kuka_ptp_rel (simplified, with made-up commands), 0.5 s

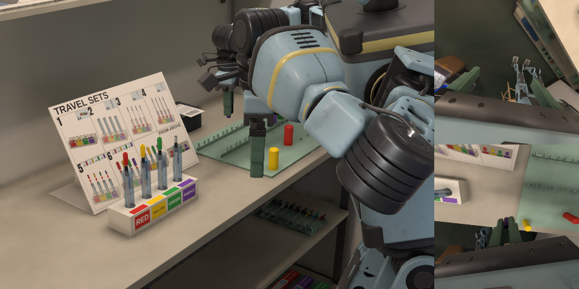R joints 99 78 -93 124 87 -86 60, 350 -369 204, -1 0 -100, -23 -97 0, 11. L joints 118 76 -76 134 -66 108 -117, 280 324 381, 0 0 -100, 0 -100 0, 110. Torso joints 501. Base. Camera 298 1267 807, 5 -92 -40, -100 -5 1

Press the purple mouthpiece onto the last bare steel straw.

R: PTP_REL {A1 1.03, A2 -23.50, A3 3.45, A4 -14.72, A5 2.66, A6 -3.53, A7 8.67}
R: GRIP(0.0)
